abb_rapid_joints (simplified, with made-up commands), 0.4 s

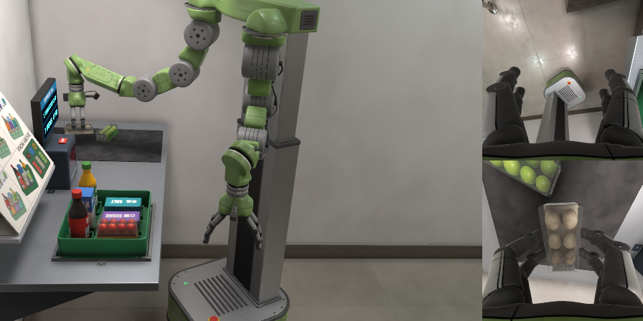R joints 43 22 27 57 131 133 13, 459 -552 95, 0 -1 -100, 26 97 -1, 51, tips 18 -34 146, 18 33 146, -18 33 146, -18 -34 146. L joints 50 -23 69 67 120 147 -148, 323 487 126, 0 0 -100, 79 -62 0, 126, tips 18 74 147, 18 -74 147, -18 -74 147, -18 74 147. Torso joints 758. Base. Camera 1003 1507 968, -50 -75 -44, -85 52 8
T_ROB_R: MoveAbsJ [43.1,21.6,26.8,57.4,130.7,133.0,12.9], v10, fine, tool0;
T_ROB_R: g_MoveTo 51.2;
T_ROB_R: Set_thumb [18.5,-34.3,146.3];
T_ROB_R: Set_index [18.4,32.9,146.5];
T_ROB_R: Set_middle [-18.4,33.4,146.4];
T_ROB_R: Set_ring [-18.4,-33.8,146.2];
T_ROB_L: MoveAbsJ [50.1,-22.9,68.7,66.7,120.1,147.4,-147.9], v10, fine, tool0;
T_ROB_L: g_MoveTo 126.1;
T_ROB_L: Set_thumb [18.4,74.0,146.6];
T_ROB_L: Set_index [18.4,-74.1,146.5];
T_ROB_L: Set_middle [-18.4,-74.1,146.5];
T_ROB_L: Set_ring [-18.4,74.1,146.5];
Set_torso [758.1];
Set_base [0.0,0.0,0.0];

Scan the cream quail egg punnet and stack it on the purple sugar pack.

T_ROB_R: MoveAbsJ [33.5,5.5,37.8,69.0,121.0,146.8,15.2], v300, fine, tool0;
T_ROB_R: g_MoveTo 36.3;
T_ROB_R: Set_thumb [18.5,-25.7,144.6];
T_ROB_R: Set_index [18.4,19.2,143.9];
T_ROB_R: Set_middle [-18.4,19.7,143.6];
T_ROB_R: Set_ring [-18.4,-20.3,143.5];
T_ROB_L: MoveAbsJ [50.2,-22.8,68.7,66.7,120.2,147.4,-148.0], v10, fine, tool0;
